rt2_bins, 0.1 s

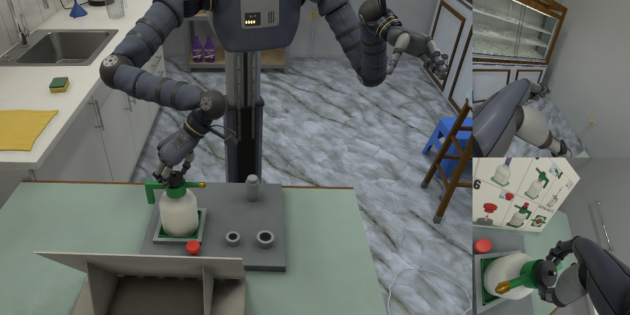R 501 -339 220, -27 -15 -95, 48 -87 0, 44, tips 14 18 124, 24 77 125, 6 77 125, -10 43 56, -22 42 51. L 577 254 480, 78 -36 -52, -48 -87 -12, 96, tips 15 12 123, 21 -106 124, 4 -106 125, -13 -107 122, -28 -104 102. Base. Camera 1365 -366 899, -79 18 -59, 23 97 -2

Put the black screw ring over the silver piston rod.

0 128 128 128 129 124 168 112 128 126 128 128 130 128 128 130 128 128 127 131 128 126 131 128 128 128 128 128 128 0 128 128 128 128 128 128 128 128 128 128 128 128 128 128 128 128 128 128
